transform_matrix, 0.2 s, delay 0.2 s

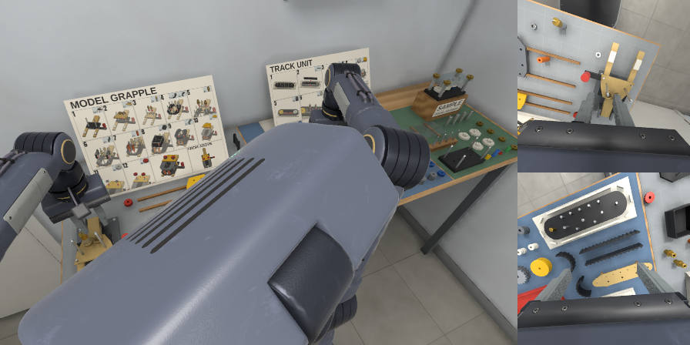R 410 -454 161, 0 0 -100, 34 94 0, 110. L 430 178 161, 0 0 -100, -11 99 0, 30. Base. Camera -67 44 749, 59 -34 -73, -47 -88 4
right matrix: -0.939 0.343 0.001 0.410 0.343 0.939 0.003 -0.454 0.000 0.003 -1.000 0.161; gripper: 0.110
left matrix: -0.994 -0.110 0.002 0.430 -0.110 0.994 0.001 0.178 -0.002 0.001 -1.000 0.161; gripper: 0.030
base: 0.000 0.000 0.000

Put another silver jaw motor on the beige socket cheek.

right matrix: -0.939 0.343 0.002 0.410 0.343 0.939 0.004 -0.454 0.000 0.004 -1.000 0.161
left matrix: -1.000 0.006 -0.001 0.365 0.006 1.000 -0.002 0.101 0.001 -0.002 -1.000 0.130
